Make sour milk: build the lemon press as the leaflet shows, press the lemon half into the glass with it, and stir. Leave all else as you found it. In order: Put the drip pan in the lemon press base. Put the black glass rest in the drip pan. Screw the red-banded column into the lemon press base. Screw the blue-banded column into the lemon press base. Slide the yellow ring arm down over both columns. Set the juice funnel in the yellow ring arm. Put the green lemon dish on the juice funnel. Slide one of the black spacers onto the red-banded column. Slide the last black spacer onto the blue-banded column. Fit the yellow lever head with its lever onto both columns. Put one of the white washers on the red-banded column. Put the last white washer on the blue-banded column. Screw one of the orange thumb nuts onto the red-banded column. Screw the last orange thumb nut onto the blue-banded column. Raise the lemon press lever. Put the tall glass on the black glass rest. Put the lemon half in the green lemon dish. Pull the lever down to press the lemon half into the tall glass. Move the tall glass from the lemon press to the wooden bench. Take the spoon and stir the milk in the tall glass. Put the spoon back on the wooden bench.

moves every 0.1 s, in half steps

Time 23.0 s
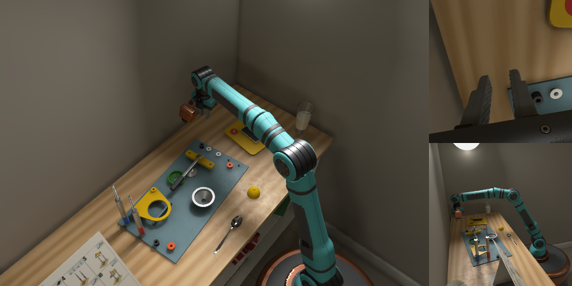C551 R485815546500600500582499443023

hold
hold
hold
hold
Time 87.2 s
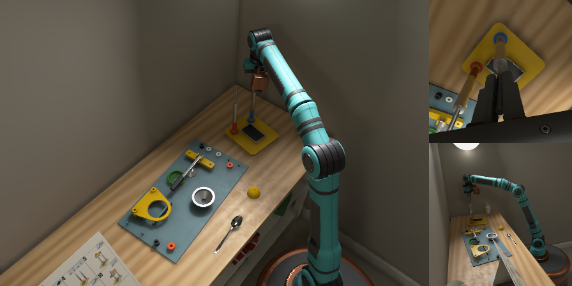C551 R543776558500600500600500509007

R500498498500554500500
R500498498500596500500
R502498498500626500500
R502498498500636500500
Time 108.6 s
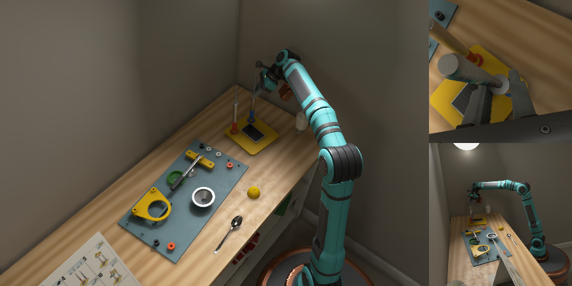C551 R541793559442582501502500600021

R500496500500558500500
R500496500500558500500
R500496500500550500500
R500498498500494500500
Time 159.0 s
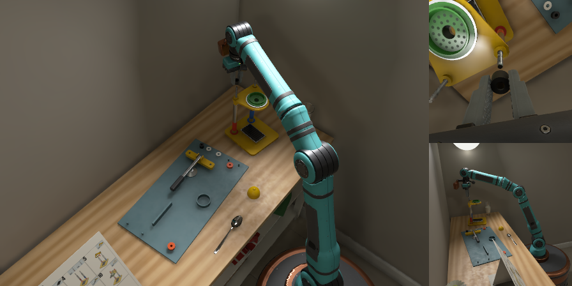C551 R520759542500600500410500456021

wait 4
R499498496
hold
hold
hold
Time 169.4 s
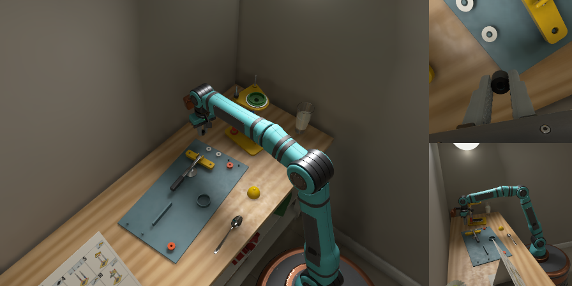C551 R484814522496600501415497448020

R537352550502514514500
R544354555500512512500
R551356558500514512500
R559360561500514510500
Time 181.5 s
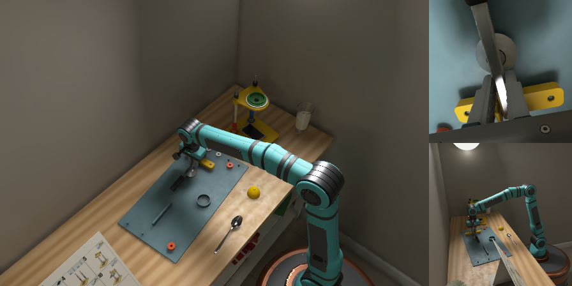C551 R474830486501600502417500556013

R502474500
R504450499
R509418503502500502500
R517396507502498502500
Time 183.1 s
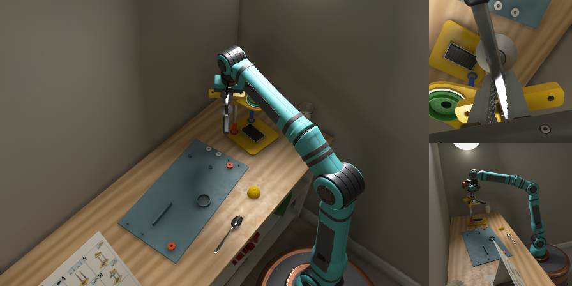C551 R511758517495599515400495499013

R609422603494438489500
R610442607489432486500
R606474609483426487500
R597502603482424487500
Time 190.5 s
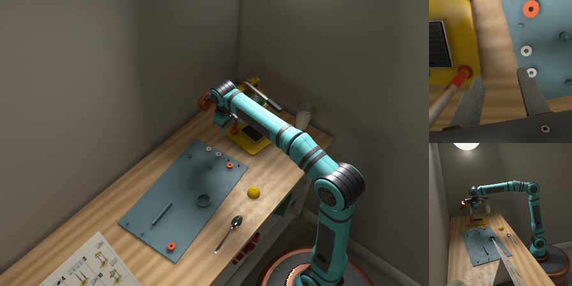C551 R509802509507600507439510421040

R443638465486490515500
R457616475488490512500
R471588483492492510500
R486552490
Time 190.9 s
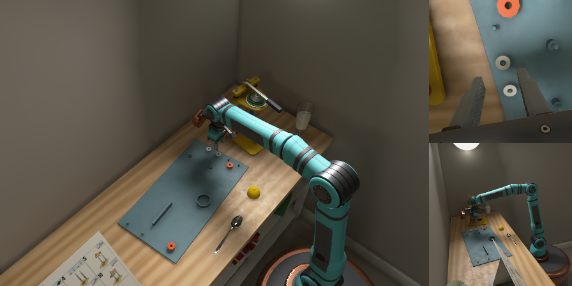C551 R502821505501600500443501418040

hold
hold
hold
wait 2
R502496502
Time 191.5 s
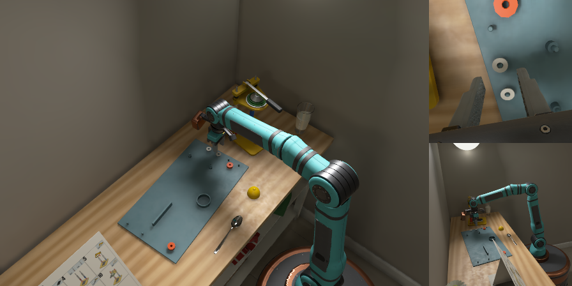C551 R501823505500600500443500418040

hold
hold
hold
hold
R502516500
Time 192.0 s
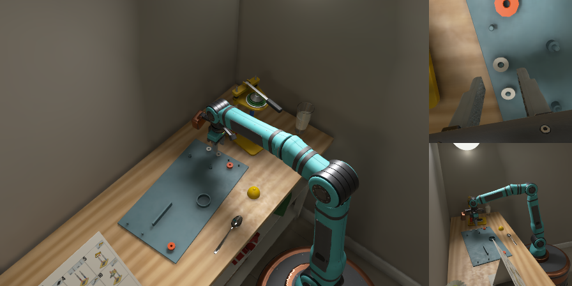C551 R501823505500600500443500418040

R502534500
R502552500
R502556500
R502548498
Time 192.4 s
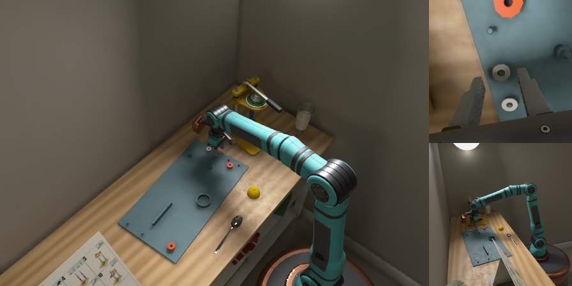C551 R502831505500600500443500418040

R502538498
R502522498
hold
hold
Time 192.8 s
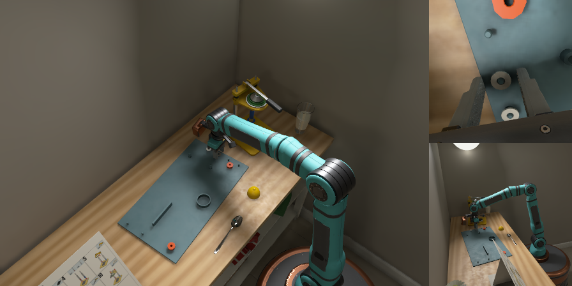C551 R502835505500600500443500418040

hold
R502498500500500500470
hold
hold
hold
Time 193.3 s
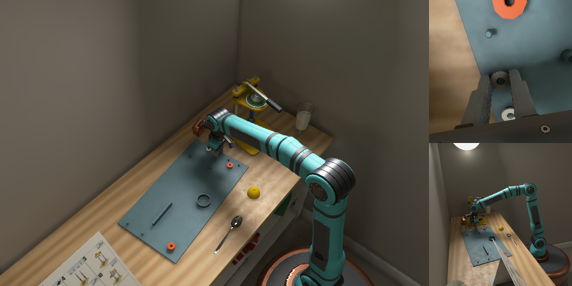C551 R502835505500600500443500418023

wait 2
R500476498
R500452500
R495422509502502502500
R493404519502504502500
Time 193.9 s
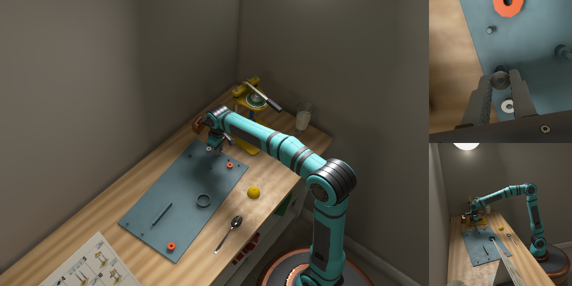C551 R501829505500600500443500418023

R490382534504508499500
R488364547506510499500
R491352556506512499500
R498350561506512499500
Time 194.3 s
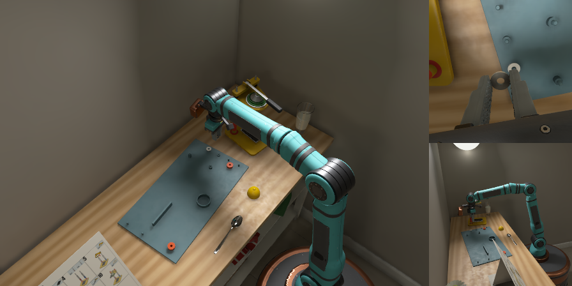C551 R499809512500600503439503421023

R509350565504514499500
R518350566504514499500
R528352568502514500500
R537356571500514500500
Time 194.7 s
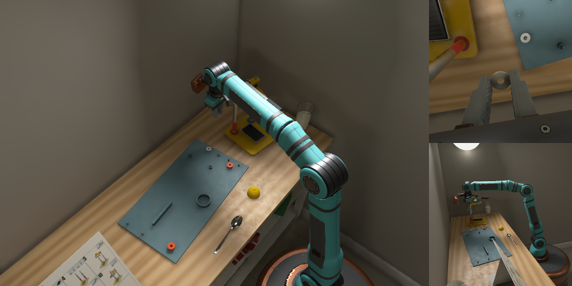C551 R501784523501600505433504426023

R549362573498514500500
R562372575496514501500
R571394569494514501500
R574422562492512501500
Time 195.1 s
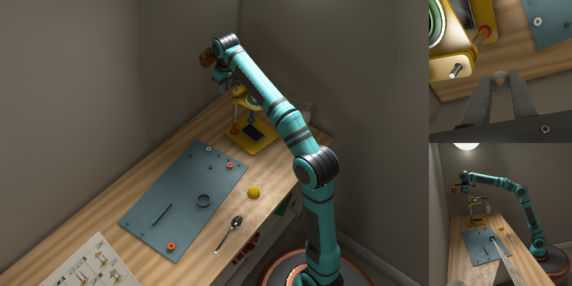C551 R509762536500600503427502431023

R563466548
R546500531496504501500
R525512514
R513508504
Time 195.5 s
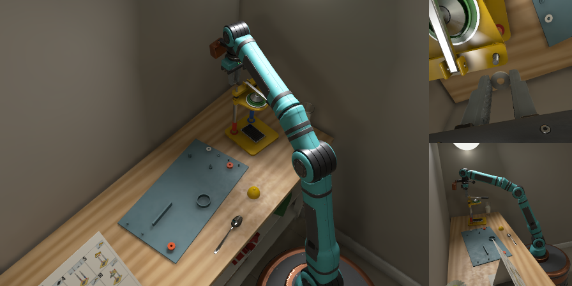C551 R518760542500600500425500434023

hold
hold
R500498498
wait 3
R499498496
hold
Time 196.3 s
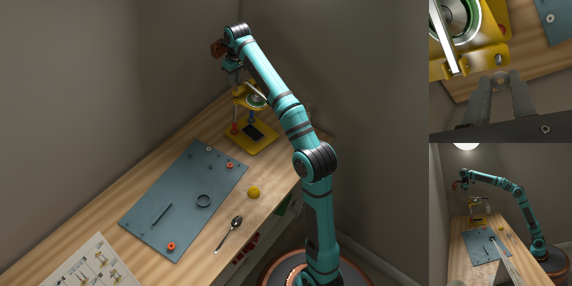C551 R518760543500600500425500434023

hold
hold
hold
R503498495
R505500493
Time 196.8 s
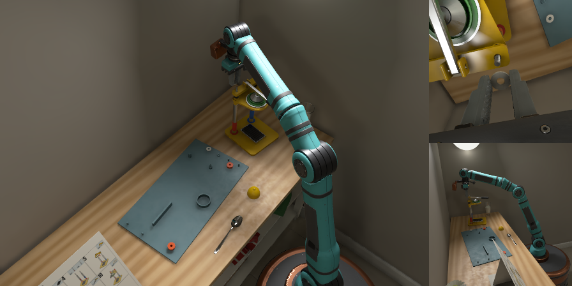C551 R518760542500600500425500434023

R507502491
R508504490
R508504490
R510504490
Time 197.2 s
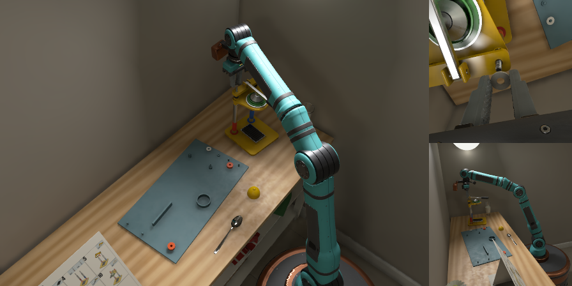C551 R519761541500600500425500434023

R510502488
R510502488
R507504491
R505506493
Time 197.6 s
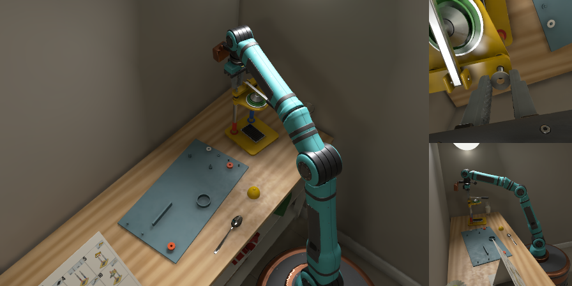C551 R521762539500600500425500434023

R501510496
R502512498
R502512498
R502512498
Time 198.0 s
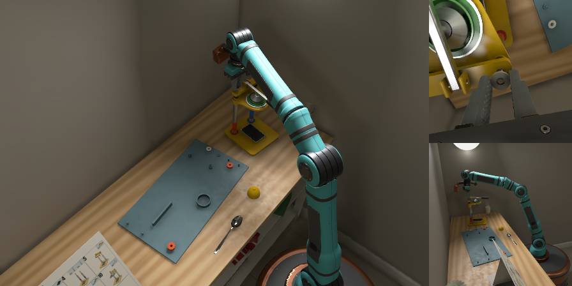C551 R521764539500600500425500434023

R502510498
R500512498
R500512498
R500512498
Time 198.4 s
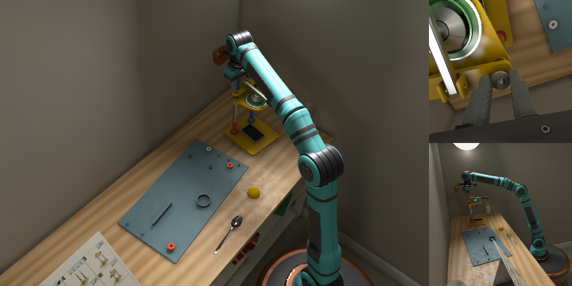C551 R521767539500600500425500434023

R502512498
R502510498
R502508498
R502504498
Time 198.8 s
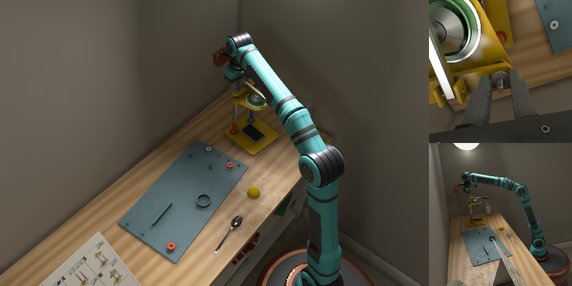C551 R521769539500600500425500434023

hold
hold
R502500498500500500513
hold
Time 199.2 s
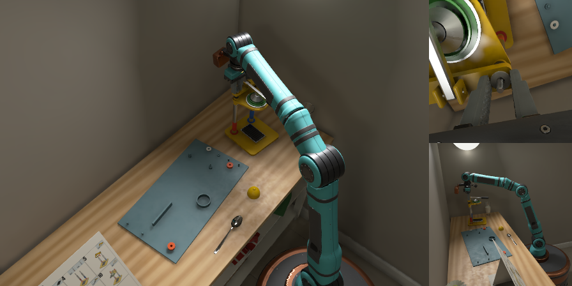C551 R521769539500600500425500434034

hold
R502500500
R502496500
R502476500
R500452498500502500504
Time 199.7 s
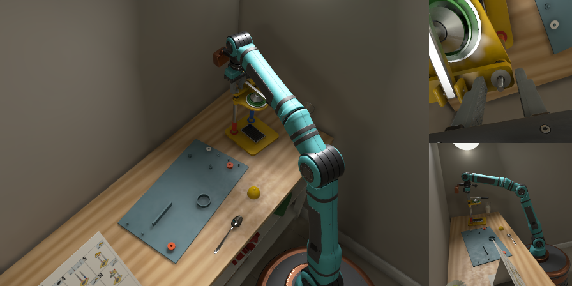C551 R521767539500600500425500434036

R491428495
R481422493500500500500
R453448486500496500500
R429486476500490500500
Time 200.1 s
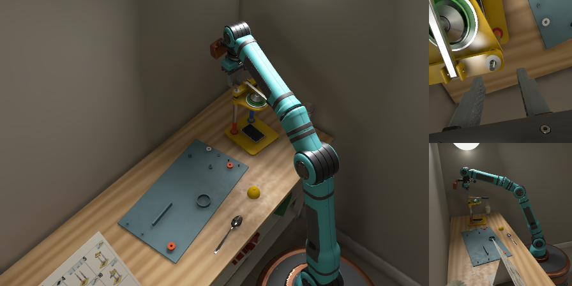C551 R516757538500600500425500434040

R408538461500486500500
R402580452500486500500
R409612445500486500500
R421630441500486500500
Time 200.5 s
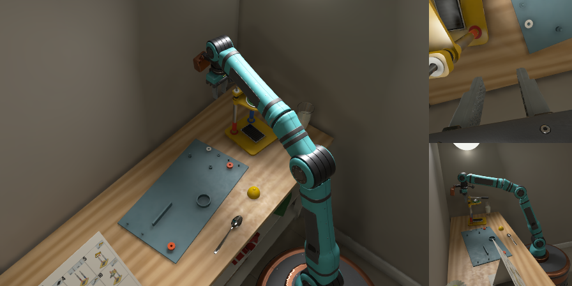C551 R501770531501600500431500428040

R437640440500486502500
R449644438500486502500
R463650439500486502500
R471652440500486500500
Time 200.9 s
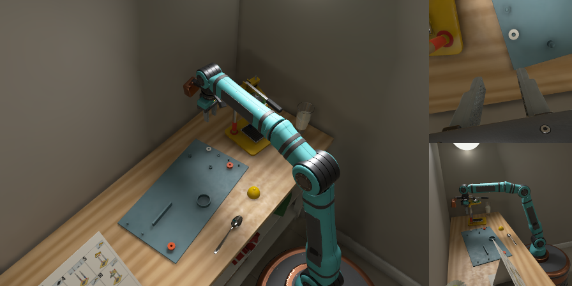C551 R492795521500600500437500422040

R485650446500488500500
R490642453500488502500
R498618464500490502500
R500588478500492502500
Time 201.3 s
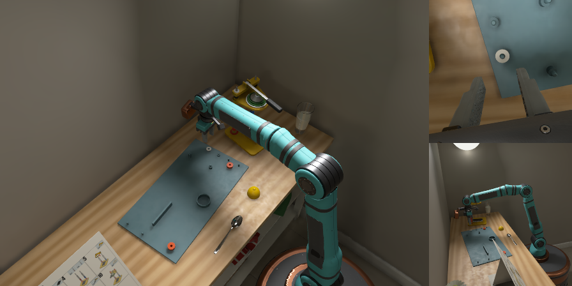C551 R490818513500600500442500418040

R502550487
hold
R502504498
hold
hold
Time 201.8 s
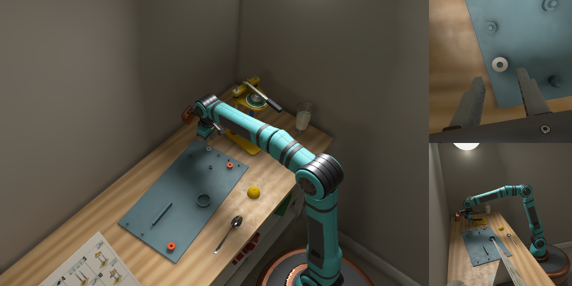C551 R490823512500600500443500418040

hold
hold
R504496501
hold
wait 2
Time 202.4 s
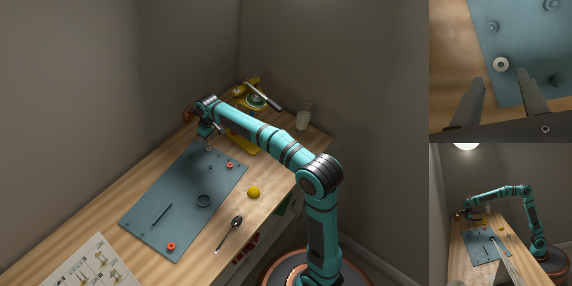C551 R490823513500600500443500418040

hold
R502516498
R502536498
R502552498
R502554500
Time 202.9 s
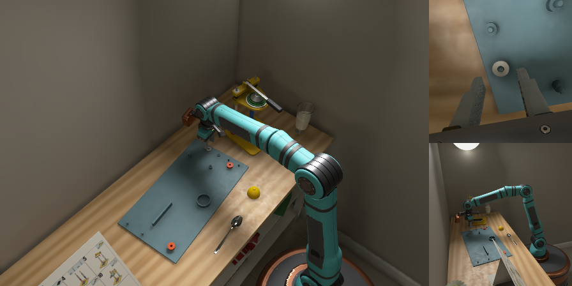C551 R490828513500600500443500418040

R502546500
R502536500
R502522500
hold
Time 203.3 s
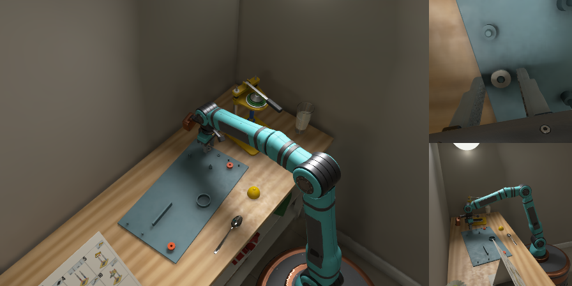C551 R490835513500600500443500418040

hold
hold
R502496498500500500470
hold
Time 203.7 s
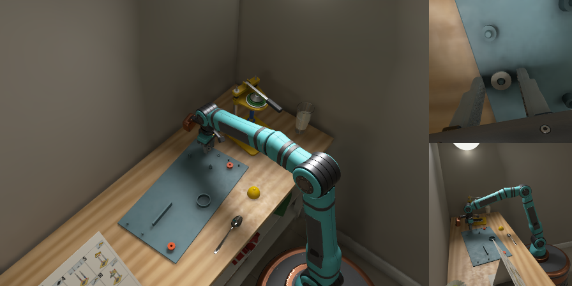C551 R490836513500600500443500418031

hold
hold
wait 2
R502476500
R502452500
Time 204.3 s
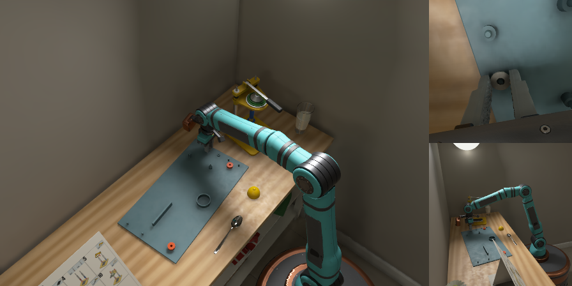C551 R490834513500600500443500418023

R505420503
R507398507500502502500
R513374514500506502500
R520356521500510502500
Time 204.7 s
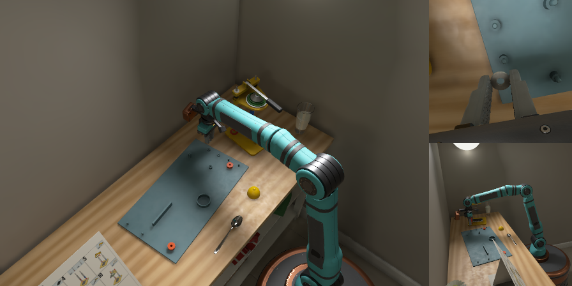C551 R491817514499600500442500419023

R527344528499512504500
R534342535499514504500
R541344540499514504500
R546346545500514502500
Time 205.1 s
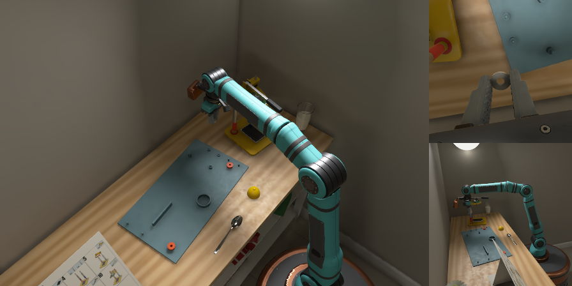C551 R496791520497600500436498423023

R553350550500514502500
R559356557500514502500
R568364563500516502500
R577372570500516502500
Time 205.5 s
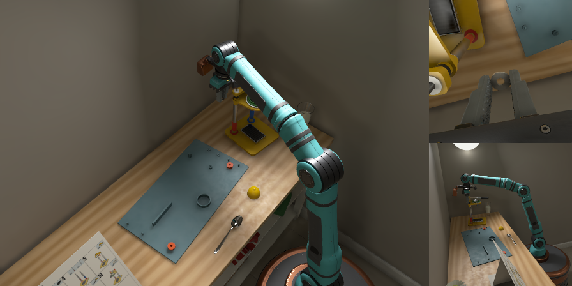C551 R506767530495600500430497429023

R589386578500514500500
R600404586500514498500
R612432596499510496500
R619462601499506494500
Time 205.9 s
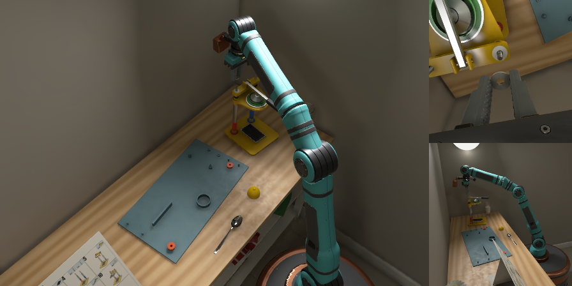C551 R522752544496600500425497434023

R619498599499502492500
R611528588
R585546567501500494500
R556550543
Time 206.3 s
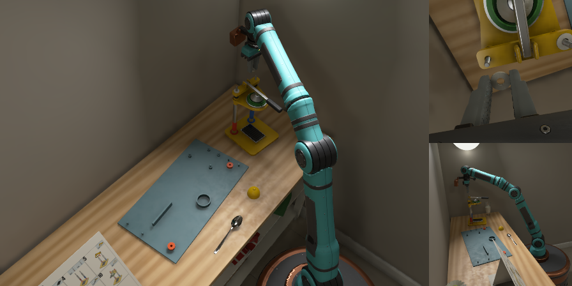C551 R539757559499600500424499435023

R528534520
hold
hold
hold
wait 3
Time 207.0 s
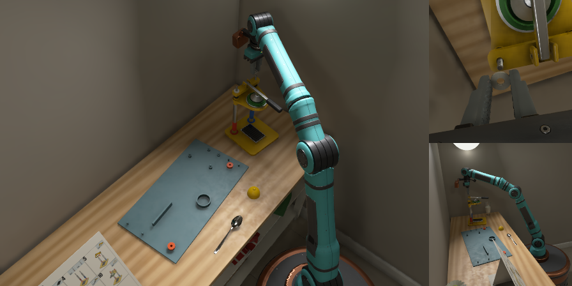C551 R541760560500600500424500435023

R497498496
hold
hold
R499498496
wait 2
R501498496
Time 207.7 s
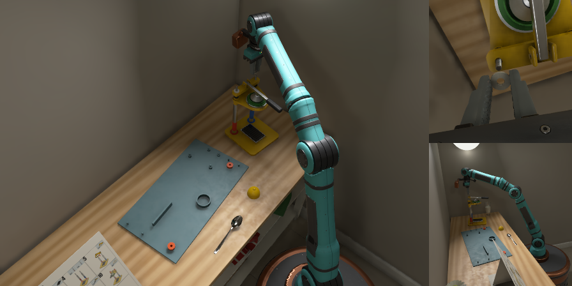C551 R541760560500600500424500435023

R503502493
R505504491
R506504489
R507504491
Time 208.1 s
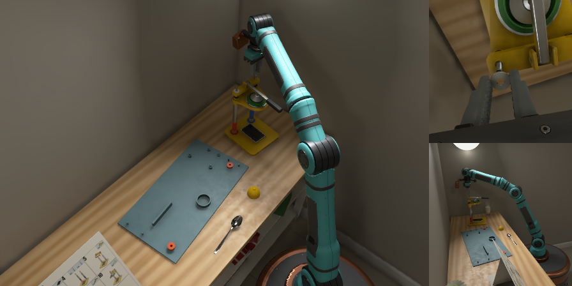C551 R542761559500600500424500435023

R507504491
R507506491
R503506493
R501508496
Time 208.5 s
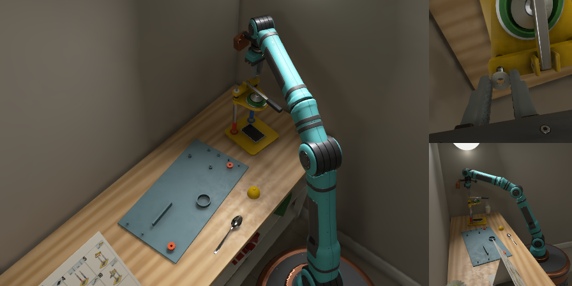C551 R543762558500600500424500435023

R499510496
R499512496
R501512496
R502512498
